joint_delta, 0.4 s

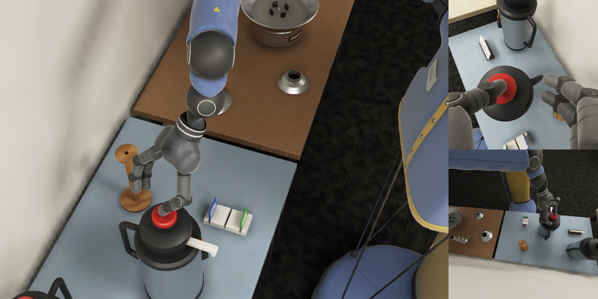R joints 104 18 -102 115 -59 -19 -130, 722 167 369, 41 35 -84, 70 -71 4, 56, tips 0 -38 174, 15 40 178, -15 41 178. Torso joints 757. Base. Camera 516 873 1500, 5 -60 -80, -100 -8 0

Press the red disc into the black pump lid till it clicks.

R512479492497474495510516t500484505i500504500m500504500 T498 B500500500
